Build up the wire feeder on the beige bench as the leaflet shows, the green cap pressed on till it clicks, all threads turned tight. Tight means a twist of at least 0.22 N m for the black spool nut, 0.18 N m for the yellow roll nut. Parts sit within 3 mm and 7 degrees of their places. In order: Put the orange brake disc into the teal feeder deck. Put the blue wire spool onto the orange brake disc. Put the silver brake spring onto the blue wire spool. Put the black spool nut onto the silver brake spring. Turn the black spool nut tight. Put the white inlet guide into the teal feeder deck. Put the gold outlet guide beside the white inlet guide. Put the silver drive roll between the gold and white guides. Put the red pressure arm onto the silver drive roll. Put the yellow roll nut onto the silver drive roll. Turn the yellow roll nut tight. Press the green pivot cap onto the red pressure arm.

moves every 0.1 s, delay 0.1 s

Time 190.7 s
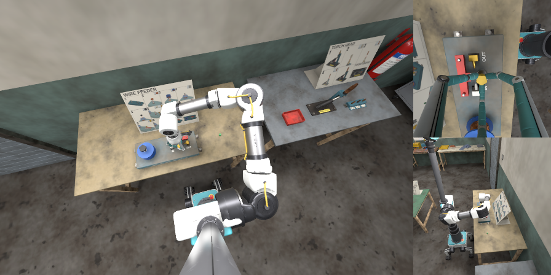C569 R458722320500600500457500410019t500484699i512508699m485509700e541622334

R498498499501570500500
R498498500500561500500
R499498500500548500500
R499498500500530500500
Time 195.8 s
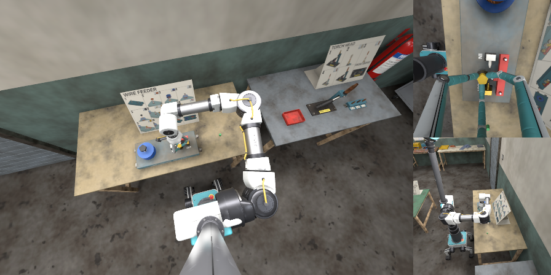C569 R458722320500600500523500597020t500485699i515509699m485508699e544638338

R499498499500545500500
R499498500500562500500
R499498500500569500500t500517494i476489491m524486490
R500499500500571500500t500516494i478490491m522487490
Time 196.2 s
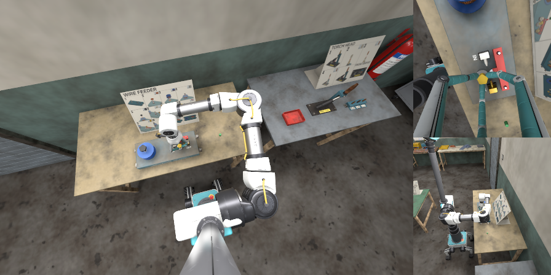C569 R458721320500600500560500580020t500485699i515508699m486508699e544635338

R500499499500569500500t500519494i475488490m525485489e501490498
R500498499500559500500t500521492i472486488m528484487
R500498499500547500500t500524491i469485486m531483485
R500499499500538500500
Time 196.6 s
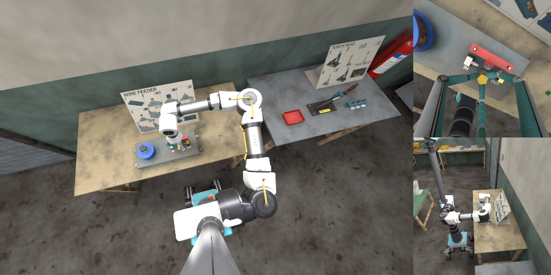C569 R458722320500600500600500506020t500485699i515508699m486508699e544632337

R500498499500534500500t500523491
R500498499500532500500
R500498499500532499500
R501498499500532499500
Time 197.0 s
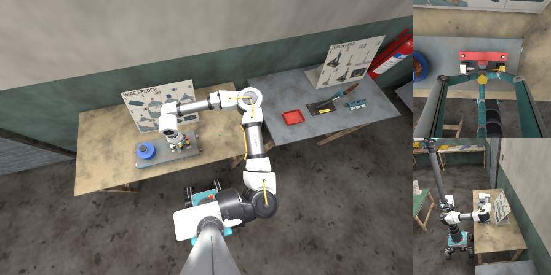C569 R458722320500600500594500466019t500485698i515508699m486508699e544630337

R501498498500533499500
R501498498501533500500
R501498498501533500500e500492498
R500498498500532500500i468486486m531482485
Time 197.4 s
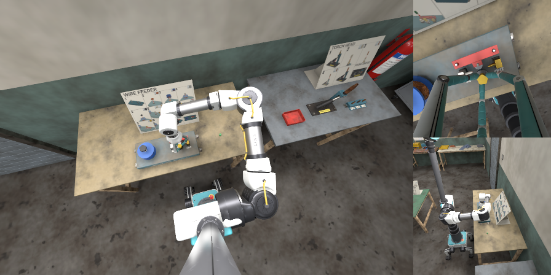C569 R458722320500600500575500433019t500485698i515508699m486508699e544629336

R500498498500532500500
R501498498500532500500
R501498498500533500500i467488485m530481485
R501498498500533500500
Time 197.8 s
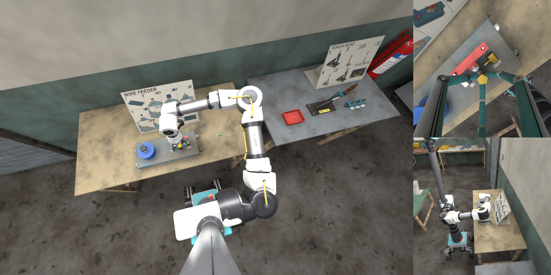C569 R458722321500600500545500411019t500485698i516507699m487509699e543627336

R501498498500533499500
R501498498500533499500i466489485m529479485e498491497
R501498498500532499500
R501498498500526500500i464492485m527477485
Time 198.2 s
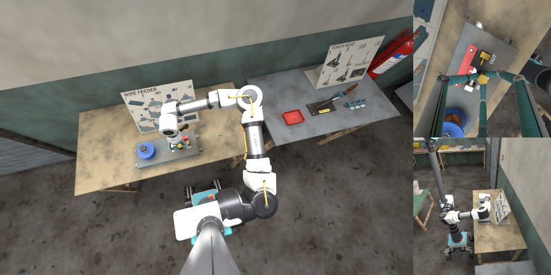C569 R458722321500600500508500400019t500485698i517506699m488511699e543624335

R501498497500519500500i464493485m526475485
R501498497500514500500i463494485m525474485
R501498497500512500500
R499499499500497500500i462496485m525473485
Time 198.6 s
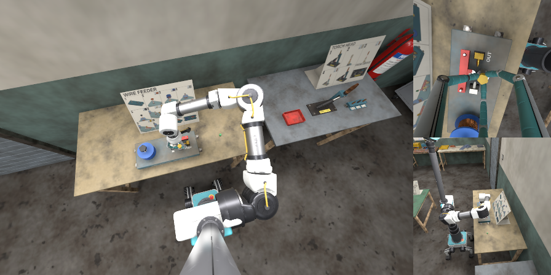C569 R458721320500600500487500401020t500485698i517505699m488511699e543622334

hold
Ri461497485m524471485
hold
R499499498
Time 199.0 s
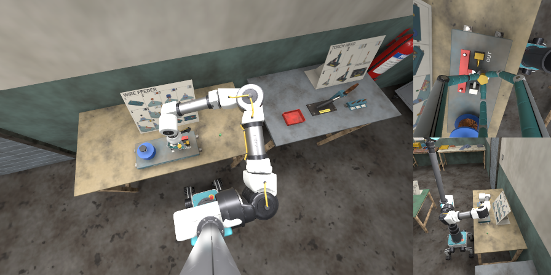C569 R458721321500600500490500401019t500486698i516507699m487511699e542623334

Rt500512496i480494493m515485493
Rt500501500i498500500m502499500
Rt500499500i501501500m499501500
Rt500499500m498501500
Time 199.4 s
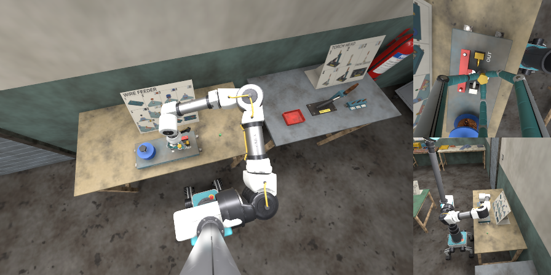C569 R458721320500600500490500401022t500484699i518506699m487512700e542623334

Rt500499500i500502500m498500500
Rt500498500i501502500m498501500
Rt500494500i503505500m494502500
Rt500494500i503505500m494501500
Ri501503500m496500500
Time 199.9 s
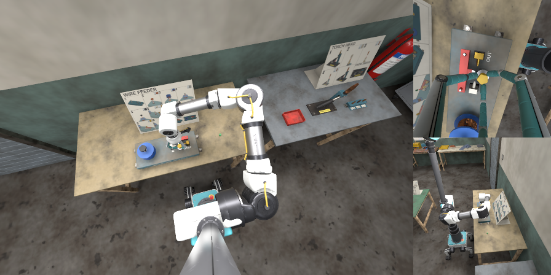C569 R458721320500600500490500401032t500478699i521510699m482513700e542623334

Rt500499501m498499500
R500494499
R500484499
R502472500
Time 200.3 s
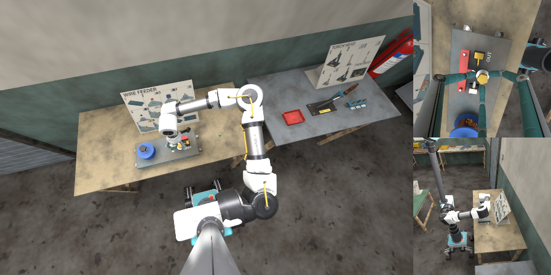C569 R458721320500600500489500401036t500476700i522512699m479513700e542622334

R507460502t500499500
R519463507
R538481514
R555503520
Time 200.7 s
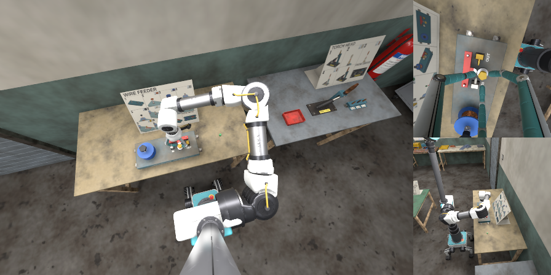C569 R462709322499600501489501401036t500475700i522512699m479513700e551617333

R564517524e565513498
R566523525e566516495
R566524525e564518491
R566524525e563518487
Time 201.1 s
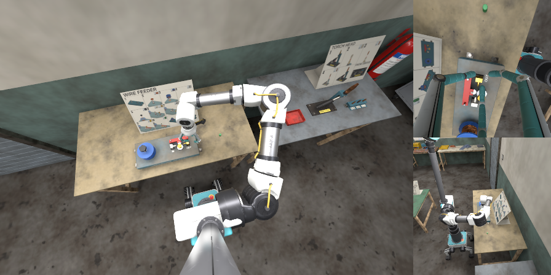C569 R483715331499600500489500401037t500475700i522512699m479513700e573622331

R566524525
R565523525
R565523524
R561522522
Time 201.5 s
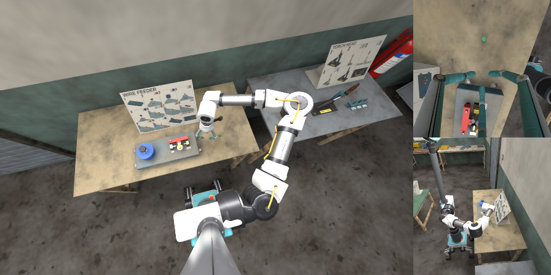C569 R503721337499600500490500401037t500475700i522512699m479513700e589626326

R552519519e541517479
R538514514e528511485
R521507507
hold
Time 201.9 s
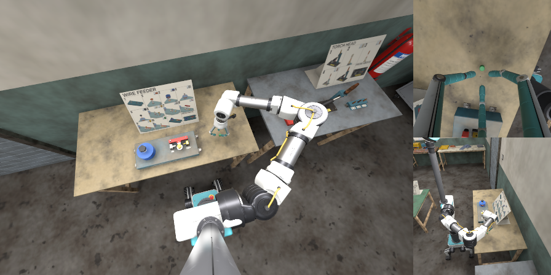C569 R522729346499600500490500401037t500475700i522512699m479513700e604634319

hold
hold
hold
R499508500500500499500t500501500i499500500m501499500
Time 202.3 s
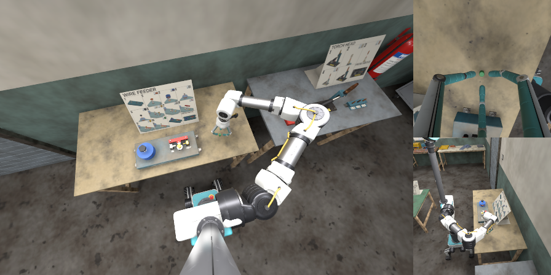C569 R523730346500600500490500401037t500475700i522512699m479513700e604634319

R499517500
R500521500
R500517499
R500512499
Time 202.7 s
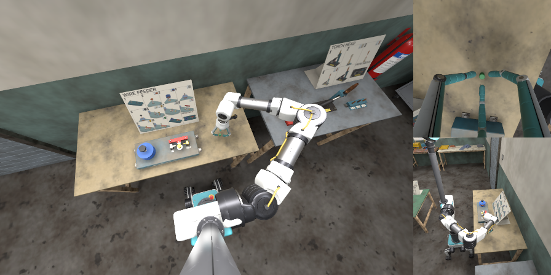C569 R523736346501600500490500401035t500476700i521512699m480512700e603636320

R499509498
R499507499
R499505499
hold
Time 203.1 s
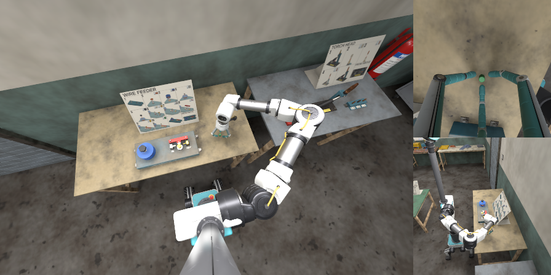C569 R523739346500600500490500401035t500476700i521512699m480512700e603637320

hold
hold
Rt500503500i498499500m503498500
Rt500506500i496498500m505497500
Ri496498500
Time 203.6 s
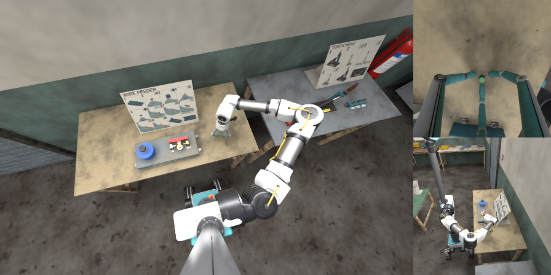C569 R523739346500600500490500401029t500479700i519511699m482510700e603638321

Rt500506500i496497500m505497500
Rt500506500i496497500m505497500
Rt500506500i496498500m505497500
Rt500506500i496498500m505497500
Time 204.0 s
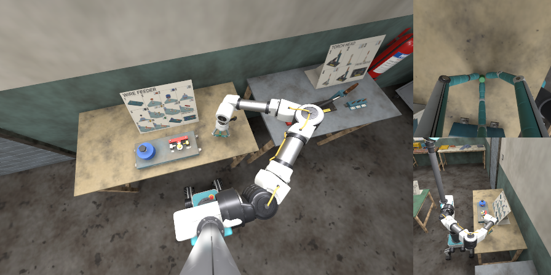C569 R523739346500600500490500401015t500487700i514508699m489507700e603638321

Rt500506500i496498500m505497500
Rt500503499i497498499m504498499
Rt500507497i491495497m509495496
Rt500511495i485491494m515491493
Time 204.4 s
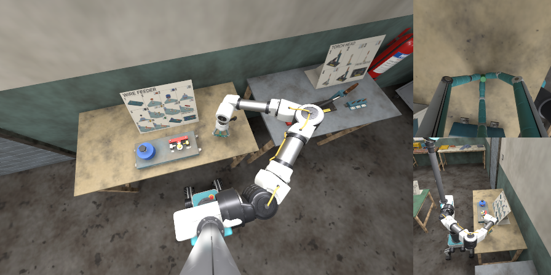C569 R523739346500600500490500401012t500490700i513508700m490506700e603638321

Rt500512495i484490493m516491492
Ri483490493m515491493
R499497499
R499493499i484491493
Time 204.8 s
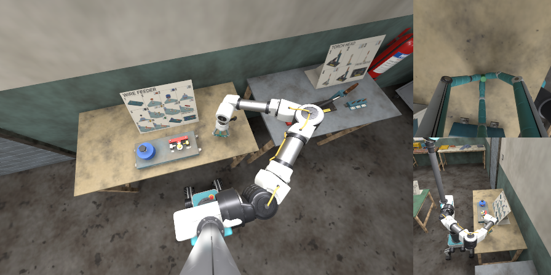C569 R523739346500600500490500401010t500491699i513507700m491505699e603638321

R498486499m515492494
R494480497
R475475494e484487508
R453473489e465482518
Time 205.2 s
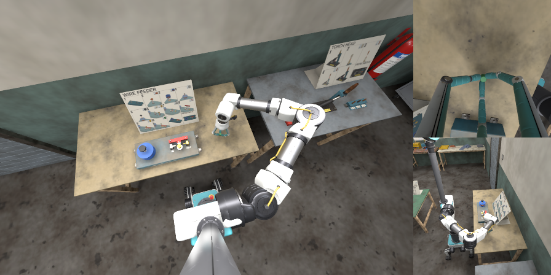C569 R521734346500600500489500401010t500491699i513507699m491505699e601635321

R435473486e449481525
R428474484e442483525
R428475484t500510496i484491493m516493493e439485522
R428475484e438485518
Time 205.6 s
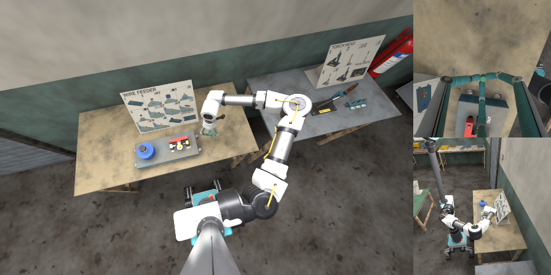C569 R499725342501600500490500401010t500491699i513507699m491505699e582628330

R428474484
R428474483
R428474484
R428475484
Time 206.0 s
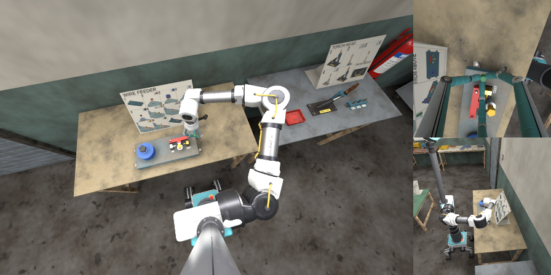C569 R478717337501600500489500401010t500491698i513508699m491505699e566624333

R427475484
R429477483e436493496
R436489485e442496494
R447503487t500510497m515494494e451504495
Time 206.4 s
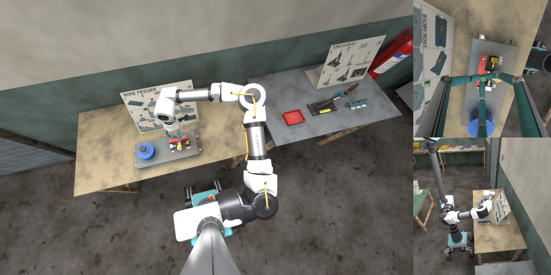C569 R451709332501600500490500401010t500491698i513508699m491505699e538620333

R466518492
R484524496
R496519498
R500510499
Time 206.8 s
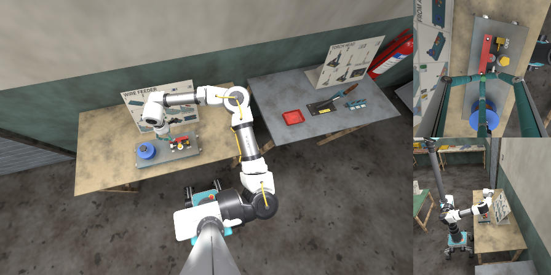C569 R443716330501600500490500401010t500491699i513508699m492506699e530625333

hold
hold
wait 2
R499500499
R498501500499500500500
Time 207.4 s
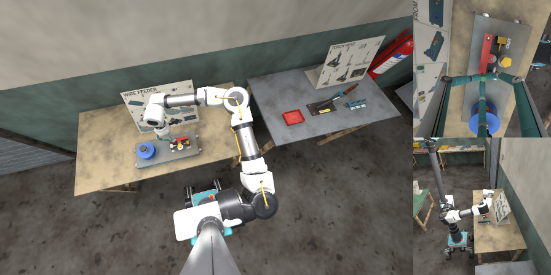C569 R443717330500600500490500401010t500491699i513508699m492506699e530625333

R498503500
R497504501
R497505501499500501500
R498505500
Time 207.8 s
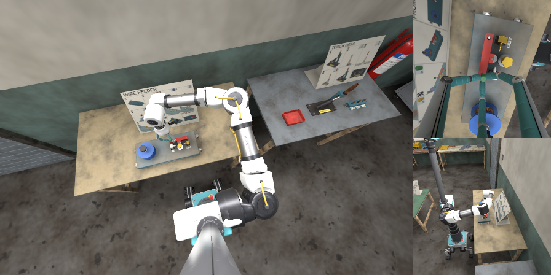C569 R442719331500600499489499401010t500491699i513508699m492506699e529627334

R499506500
R499506499
R499506499
R499505499
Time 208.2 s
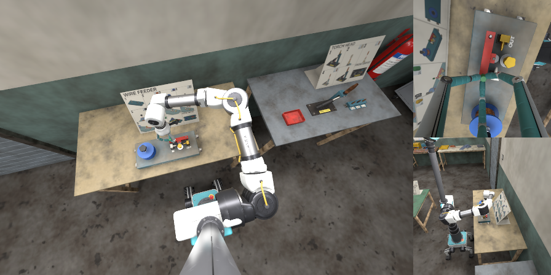C569 R442721331499600498489498401010t500491699i513508699m492506699e529628334

R500505499
R499505499
hold
Rt501509497i482491493
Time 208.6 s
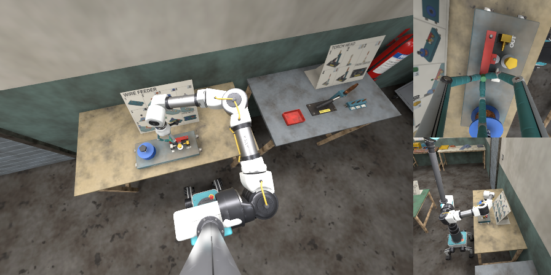C569 R442723331500600498489498401010t500490699i513507699m492506699e529629334

R499500498
hold
hold
Rt501512495i478489490m518491492
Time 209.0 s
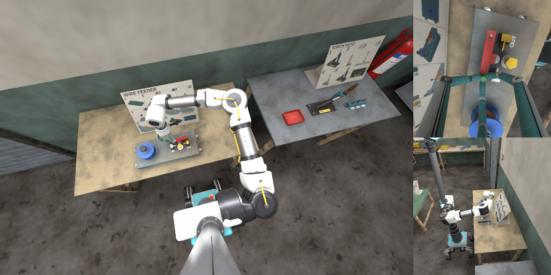C569 R442723331499600498489498401010t500490699i513507699m492506699e529629334

R499501499t501521492i468483484m528485486
R499502499t501524490i464481481m532484483
R499503499t501524490m532484483
R499504499t501524490i464480481
R499506499t501523490i465480482
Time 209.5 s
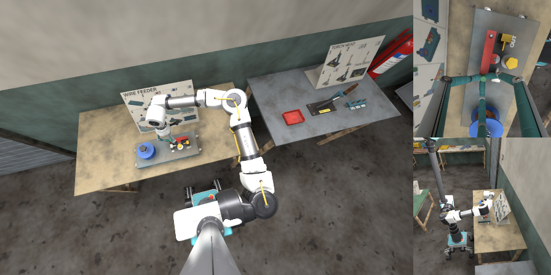C569 R442723331499600498489498401009t500491698i512508698m493505698e529629335

R499507499
R499508499
R499508498
R499507498t501522491m530486485
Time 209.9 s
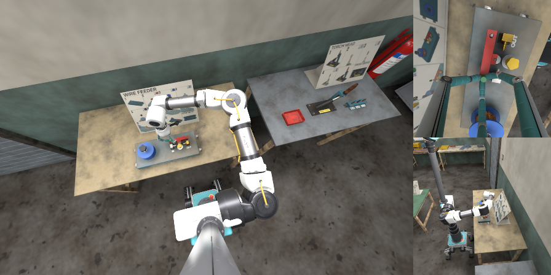C569 R442724331499600498489498401007t500492698i513508698m493504698e528630335

R500507498
hold
R500507498t501522491
Rt501522491m530487485
Rt501522491
Rt501522492
R499500499t501522492m529487486
Rt501522492
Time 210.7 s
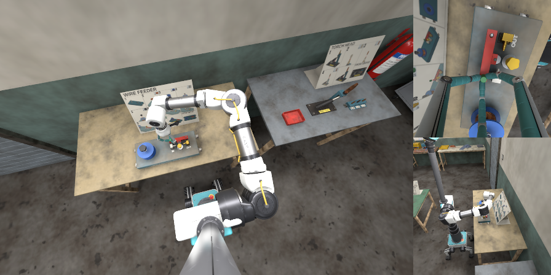C569 R441724332499600498489498401007t500492698i512508698m493504698e528630335

R499500499t501522491i465479481
Rt501522491
Rt501522491m529488486
Rt501522491
R500500498t502522491
R500497498t502522491
R500495498t502522491
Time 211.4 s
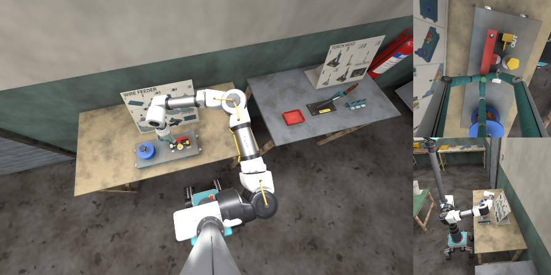C569 R442724331499600498489498401008t500492698i513507698m493504698e529630335

Rt502522491
Rt502522491
Rt502522491m529488486
Rt502522491
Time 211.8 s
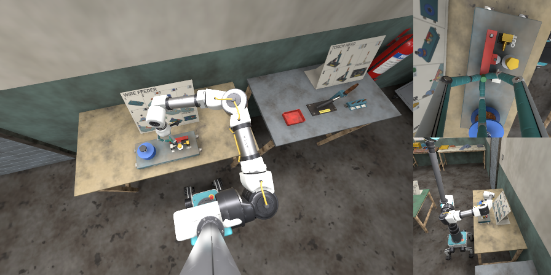C569 R442724331500600498490498401008t500492698i512508699m493504698e529630334

Rt502522491
R500499498t502522491
Rt502521491m529489486
Rt502521491
Rt502521491
Rt502521491
Rt502521492
Rt502521492
Rt502521492m528489487
Rt502521491i465478480
Rt501513495i478486490m518494493
Rt500502499i496498499m503499499
Rt500499500i501500500m499500500
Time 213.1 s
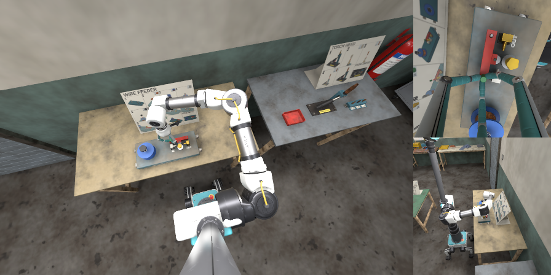C569 R442724331499600498489498401009t500491698i513508699m492504699e529630334

Rt500499500i501501500m499501500
Rt500499500i501501500m499501500
Rt500498500i502501500m499502500
Rt500491500i506504500m492505500
Rt500484500i511506500m487508500
Rt500482500i515508500m484509500
